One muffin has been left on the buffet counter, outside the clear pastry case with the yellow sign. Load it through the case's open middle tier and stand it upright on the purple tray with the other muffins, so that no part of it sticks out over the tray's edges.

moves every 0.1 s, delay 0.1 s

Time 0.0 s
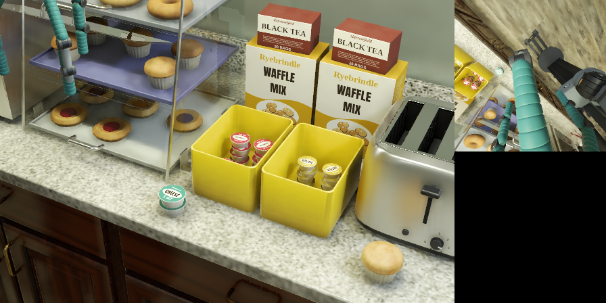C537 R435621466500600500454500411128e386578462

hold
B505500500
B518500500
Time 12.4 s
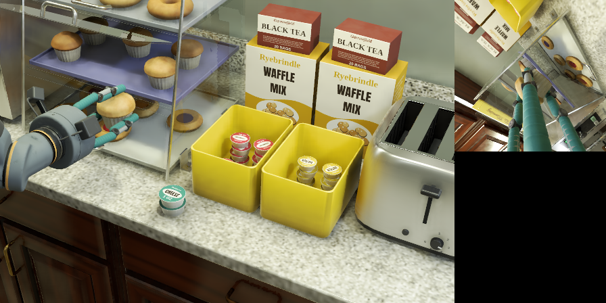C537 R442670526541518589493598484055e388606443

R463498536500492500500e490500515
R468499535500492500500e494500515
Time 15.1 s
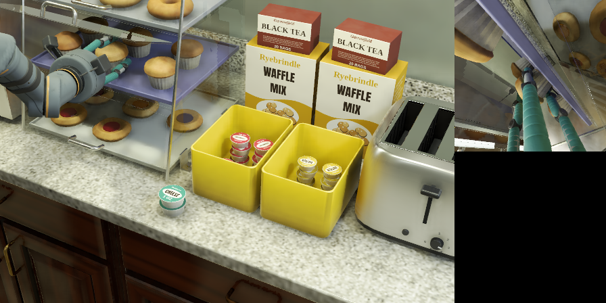C537 R434675585528518594495598483055e397619479

hold
R500500500500500500522
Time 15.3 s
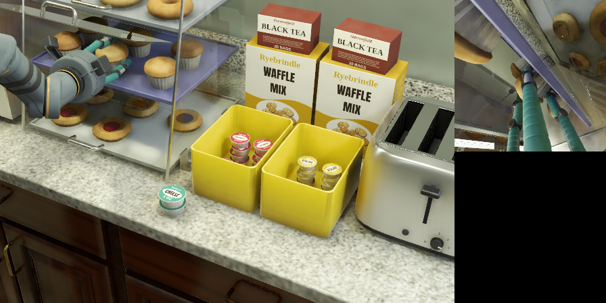C537 R434675586528518594495598483055e397619479

hold
hold
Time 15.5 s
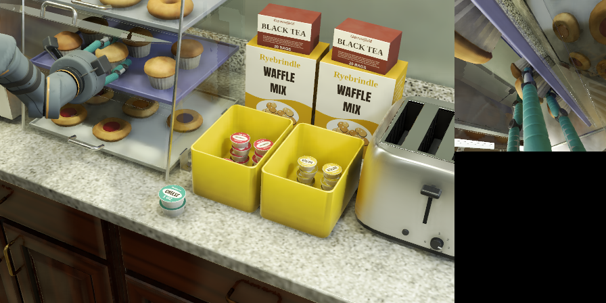C537 R434675586528518594495598483057e397619479

hold
hold
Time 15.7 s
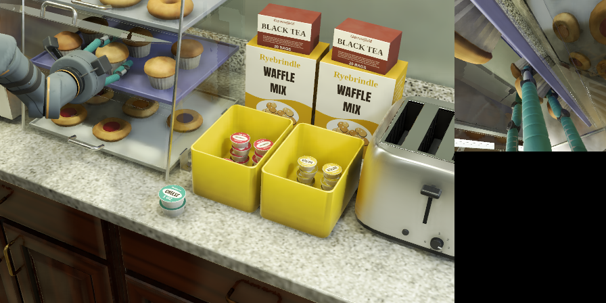C537 R434675586528518594495598483071e397619479

hold
R500500498
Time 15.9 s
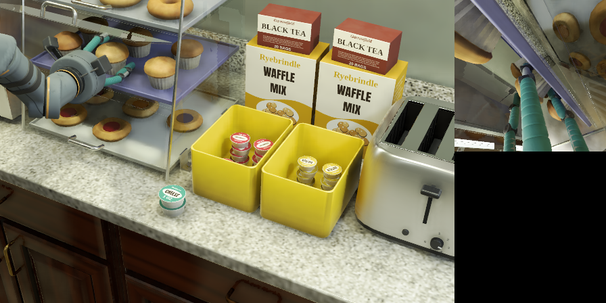C537 R434675586528518594495598483077e397619479

R497498491
R494495482
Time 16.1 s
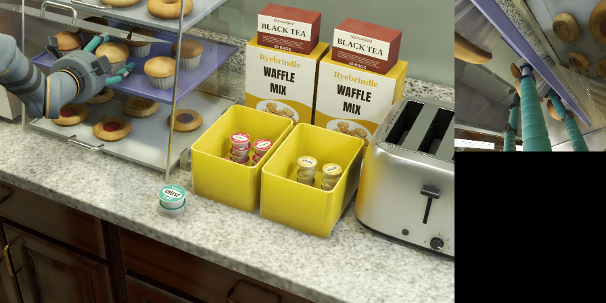C537 R434675585528518594495598483077e396618477

R491493472
R489492465
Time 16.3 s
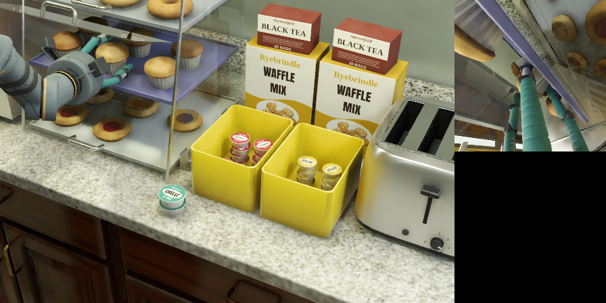C537 R433673580528518594495598483077e394615473

R487492461
R486493458
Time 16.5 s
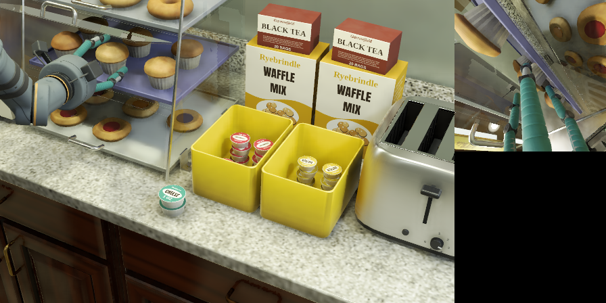C537 R430671572529518594495598483077e391612467

R486494457
R487496458500500500540
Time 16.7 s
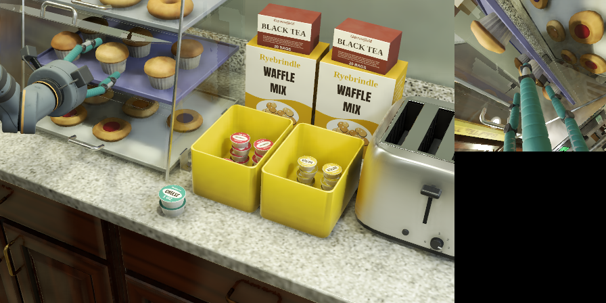C537 R427670562529518594495598483077e387609460

R488498463500499500540
R490498469500499500540
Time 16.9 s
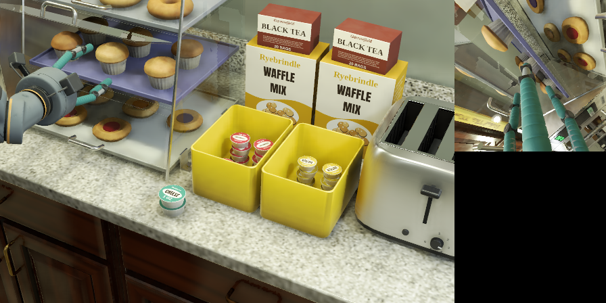C537 R425669553529518594495598483081e384606455

R493498478500500501540
R495499485500500501535
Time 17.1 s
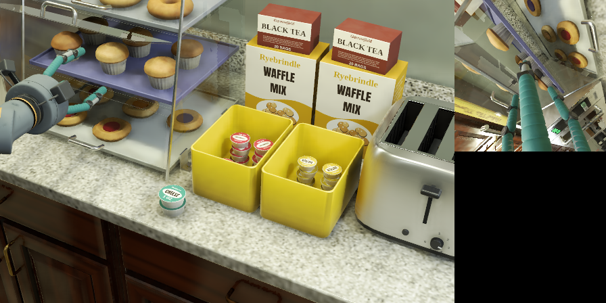C537 R423668546529518594495598483097e382605451

R497500492500499500500
hold
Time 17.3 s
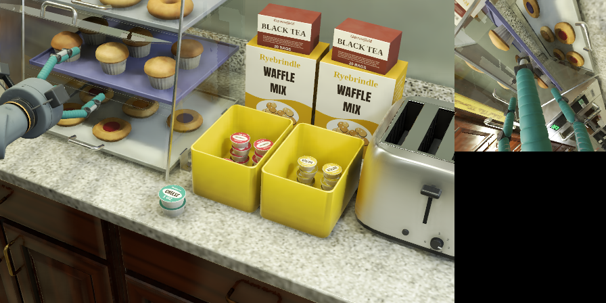C537 R422668544529518594495598483115e382605450

hold
hold
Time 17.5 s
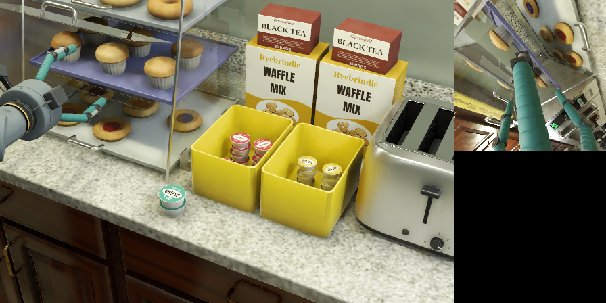C537 R422668543528518594495598483128e382605450

hold
hold
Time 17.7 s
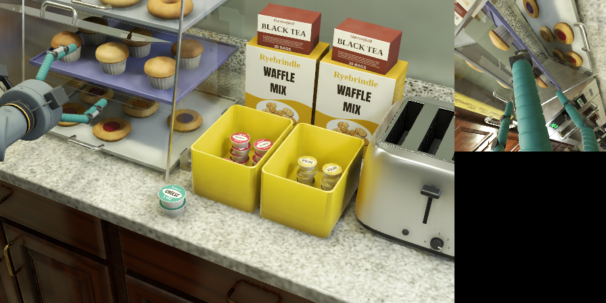C537 R422668544528518594495598483128e382605450

hold
hold
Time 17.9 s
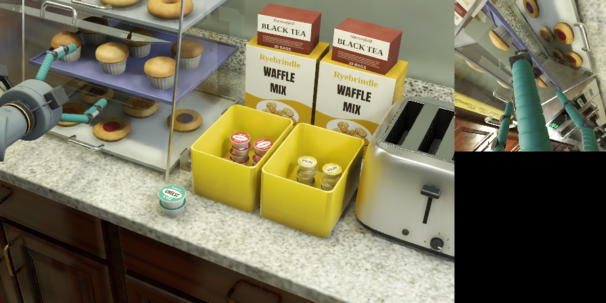C537 R422668543528518594495598483128e382605450

hold
hold
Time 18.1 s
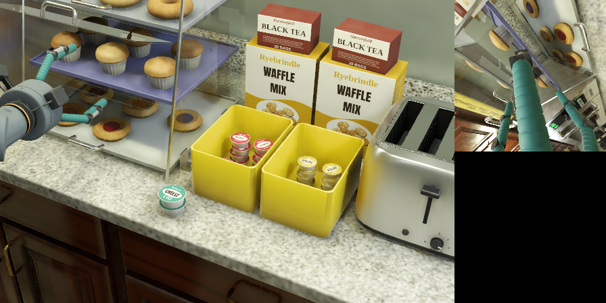C537 R422668544528518594495598483128e382605450

hold
hold
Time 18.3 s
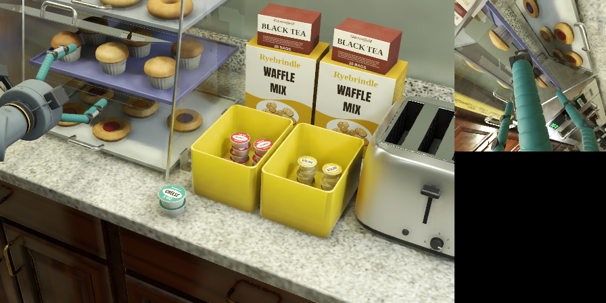C537 R422668544528518594495598483128e382605450

done
